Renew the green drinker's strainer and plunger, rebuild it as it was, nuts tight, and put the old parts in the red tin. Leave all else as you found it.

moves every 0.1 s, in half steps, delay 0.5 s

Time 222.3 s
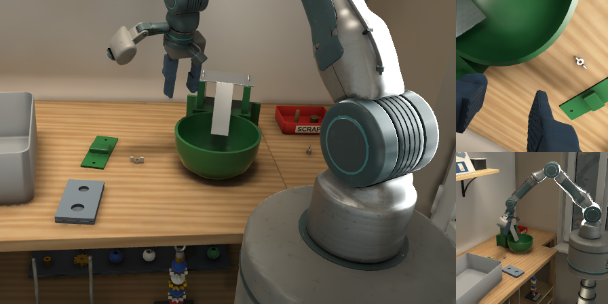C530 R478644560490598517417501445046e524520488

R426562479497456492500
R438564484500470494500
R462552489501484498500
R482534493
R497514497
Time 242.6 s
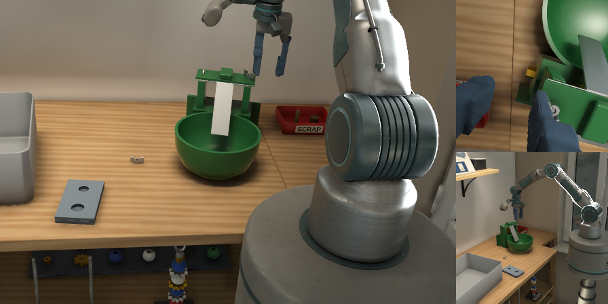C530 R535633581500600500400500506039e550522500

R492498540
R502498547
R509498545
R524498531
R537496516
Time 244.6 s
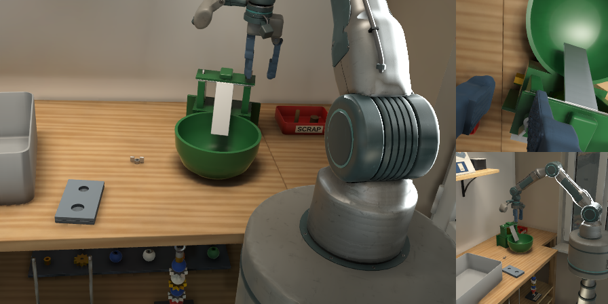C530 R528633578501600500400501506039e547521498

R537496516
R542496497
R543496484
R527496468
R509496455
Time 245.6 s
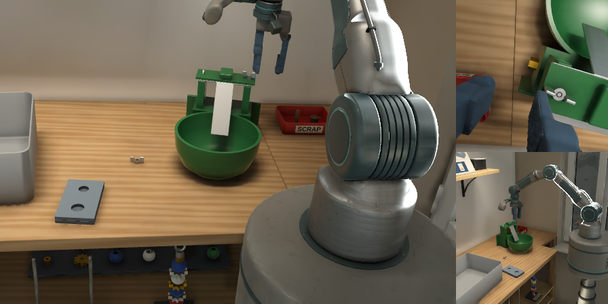C530 R535634587500600500400500506039e550526504

R495480490500492500503
R501482496502456501500
R499490502500418500500
R495496503500400500500
R493498505500396500500
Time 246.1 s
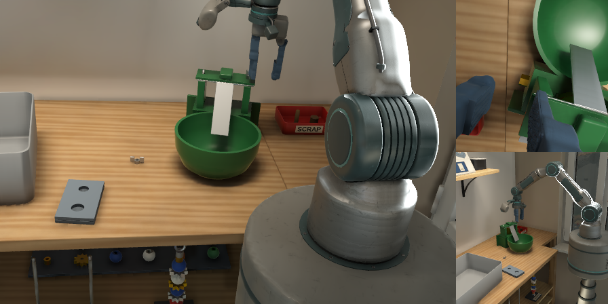C530 R531634578500600500400500506039e548520498

R495498503500396500500
R496500502500396500500
R496504502500396500500
R495506503501404498500
R496508502501440498500
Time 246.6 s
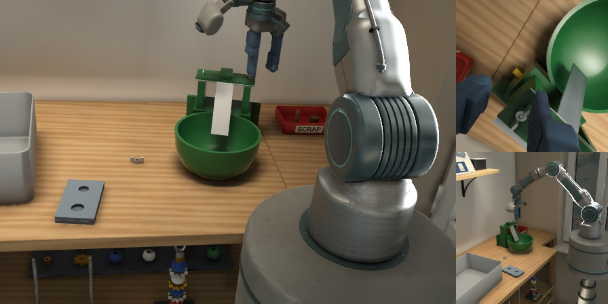C530 R530631578500600500410500456042e548519497

R500510500500478500500
R503508497
R503502497
hold
hold
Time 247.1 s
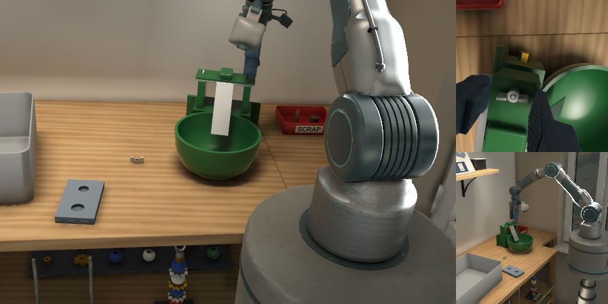C530 R528633579500600500490500400042e547521498

R503500497500494500500
R504502498500486500500
R506504500502482501500
R506504500502484501500
R504502498500490500500
R503500500500496500483
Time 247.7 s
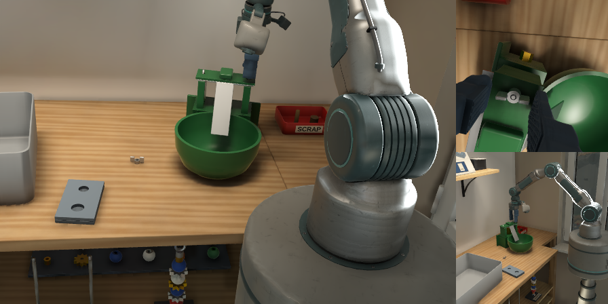C530 R528634579500600500494500400042e546522499

R502500501
R501498498
hold
hold
hold
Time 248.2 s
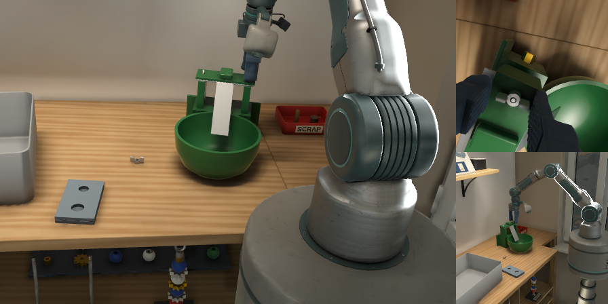C530 R529636580500600500507500400042e547523500

R501496496501506498500
R497496497501536498500
R491496498500568500500
R490496499502580501500
R490496502502582501500
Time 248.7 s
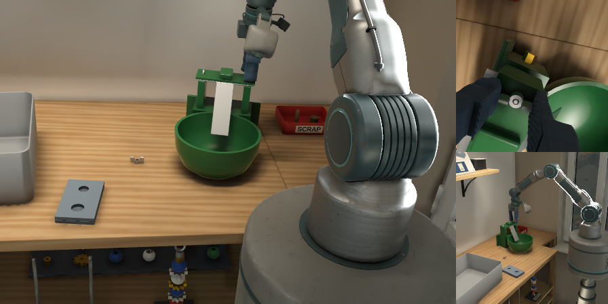C530 R529636580500600499508499400033e547523501

R492496503502584501500
R493496505502580501500
R496496505502566501500
R497496503502552501500
R499496504502546501500
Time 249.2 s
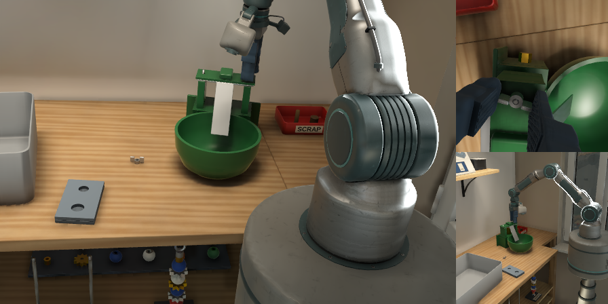C530 R527636581501600500467500406033e546523501

R499496504502544501500
R499496504500544500500
R500496503500542500500
R502496501502526501500
hold
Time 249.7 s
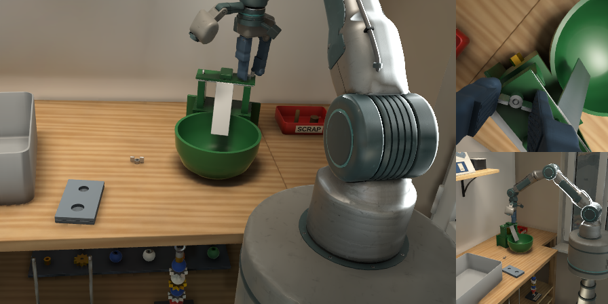C530 R525636582500600500416500446033e545525502

R504498495501504498500
hold
hold
R504498495500502500510
R504498495500502500507
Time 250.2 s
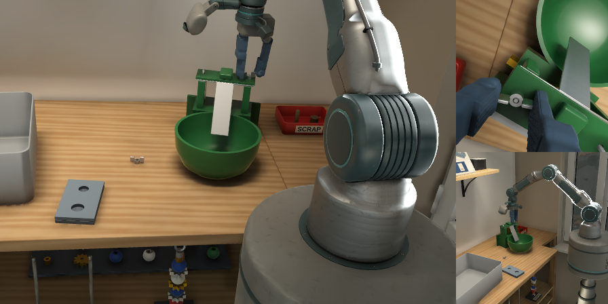C530 R524636584500600500403499478033e545526503

hold
hold
R503494497
R500484497
R495470496
R480452486
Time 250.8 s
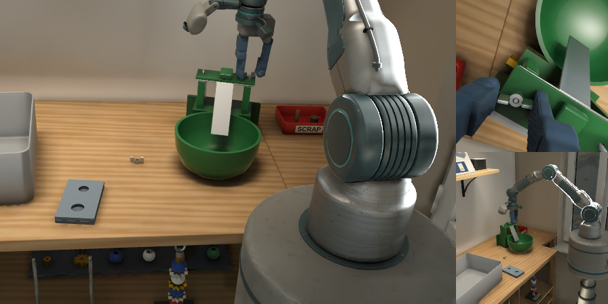C530 R524636584499600500402499479042e545526502

R463444476
R436462464500504500500
R418492454498508499500
R411514450498510499500
R413524451500512500504
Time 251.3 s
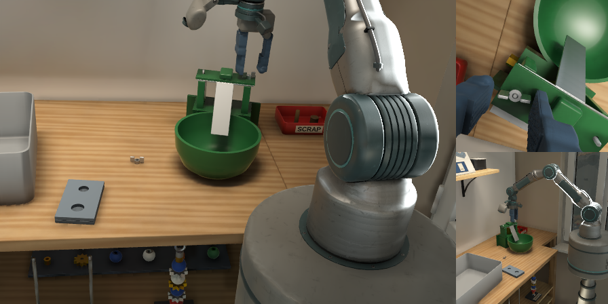C530 R523632583500600500402500480040e544525501

R415530448500514503500
R417532450500514503500
R418536451499514502500
R418540454500516500500
R420546455500516500500
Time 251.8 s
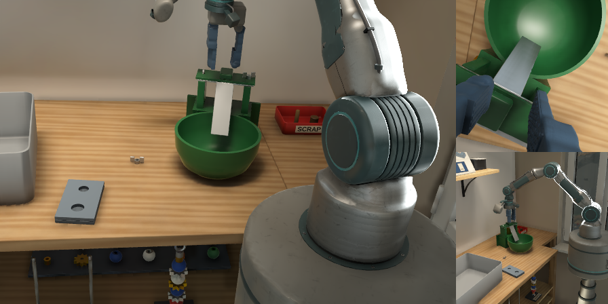C530 R504629573501600500401501486040e536520495

R423550455500514503500
R429558457500514503500
R434564460502514501500
R442574466502512501500
R452582470499510502500
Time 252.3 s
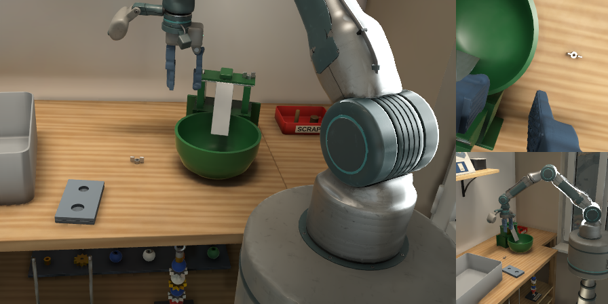C530 R481639560501600500400501500044e524524492

R466584479499508502500
R478580486502506501500
R492560491
R498536496
R501514498
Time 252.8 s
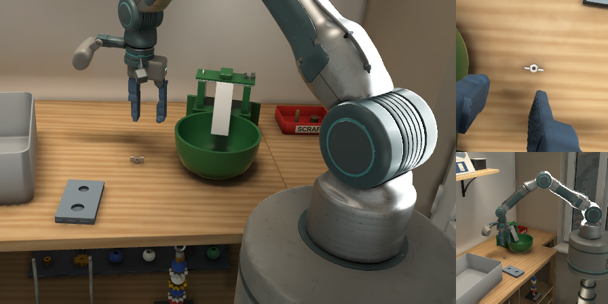C530 R462658550501600500401501513044e510533492

hold
hold
hold
R501498496500490500500
R502504494500480500500
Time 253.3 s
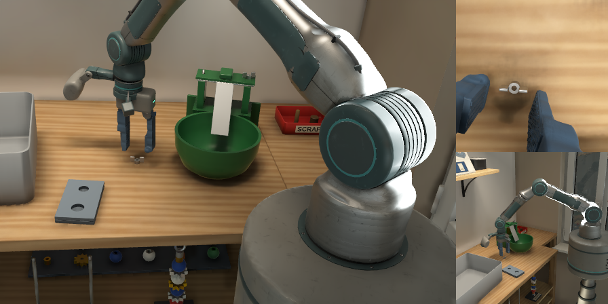C530 R458675548500600500401500516044e503545495

R504516493500472500500
R505526491500470500500
R505528494500480500500
R505522497
R507512498
R504502498
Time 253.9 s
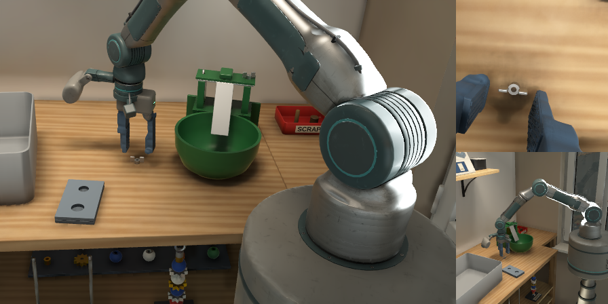C530 R458676548500600500400500509044e503546495

hold
R501498498502500501481
hold
R503496497
hold
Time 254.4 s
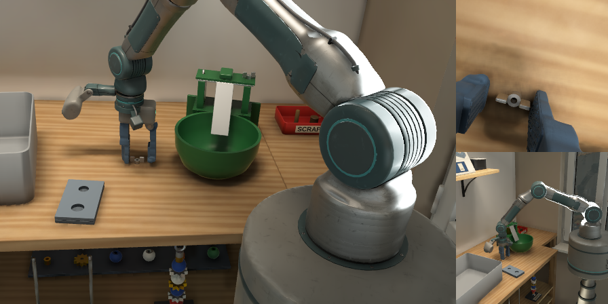C530 R459682547501600500400501494044e502550496

hold
hold
hold
hold
R503484500
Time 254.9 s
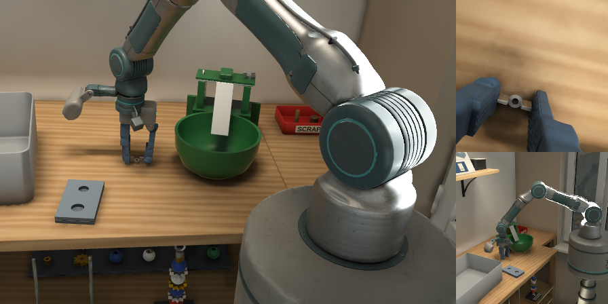C530 R459683547500600500400500494034e502550496

R504466501500498500500
R510438506500494500500
R518418513500490500500
R527406523500482500500
R536406531498474499500
R546410539498470499500
R549416544498470499500
